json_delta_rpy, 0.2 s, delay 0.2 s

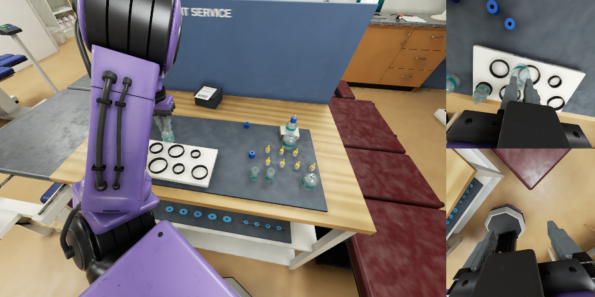R 400 -301 212, 0 0 -100, -8 -100 0, 94. L 350 539 136, 0 0 -100, 55 -83 0, 15. Base. Head 41 48. Camera 110 51 570, 51 44 -74, 65 -76 0

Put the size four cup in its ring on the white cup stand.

{"left": {"position": {"x": -8.6, "y": 6.1, "z": -4.4}, "rotation": {"roll": -0.2, "pitch": 0.0, "yaw": 0.2}, "grip": 0.10}}
